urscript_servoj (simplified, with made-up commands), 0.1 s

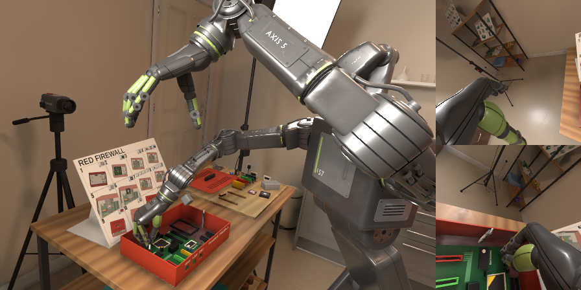R joints 72 35 -90 83 50 -49 47, 594 -138 51, -1 0 -100, 96 26 -1, 0, tips 14 40 125, 23 47 125, 6 49 125, -10 41 62, -21 40 56. L joints 111 24 -70 72 72 -98 45, 578 120 479, 0 0 -100, -100 0 0, 96, tips 15 12 123, 21 -106 124, 4 -106 125, -13 -107 122, -28 -104 102. Torso joints 443. Base. Camera 610 605 568, -26 -93 -25, -97 24 11
right: servoj([1.2535, 0.6086, -1.5779, 1.4509, 0.8750, -0.8623, 0.8150])
right: rq_move(255)
right: set_thumb([0.014, 0.040, 0.125])
right: set_index([0.023, 0.047, 0.125])
right: set_middle([0.006, 0.049, 0.125])
right: set_ring([-0.010, 0.041, 0.062])
right: set_little([-0.021, 0.040, 0.056])
left: servoj([1.9440, 0.4114, -1.2287, 1.2650, 1.2593, -1.7077, 0.7887])
left: rq_move(0)
left: set_thumb([0.015, 0.012, 0.123])
left: set_index([0.021, -0.106, 0.124])
left: set_middle([0.004, -0.106, 0.125])
left: set_ring([-0.013, -0.107, 0.122])
left: set_little([-0.028, -0.104, 0.102])
set_torso([0.443])
set_base([0.000, 0.000, 0.0000])

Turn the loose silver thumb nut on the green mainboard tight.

right: servoj([1.2740, 0.6308, -1.5952, 1.3636, 1.2031, -0.6964, 0.2966])
right: set_thumb([0.015, 0.045, 0.123])
right: set_index([0.023, 0.049, 0.125])
right: set_middle([0.006, 0.050, 0.124])
right: set_ring([-0.010, 0.041, 0.063])
left: servoj([1.9431, 0.4118, -1.2292, 1.2654, 1.2588, -1.7072, 0.7889])
set_base([0.000, 0.000, 0.0003])
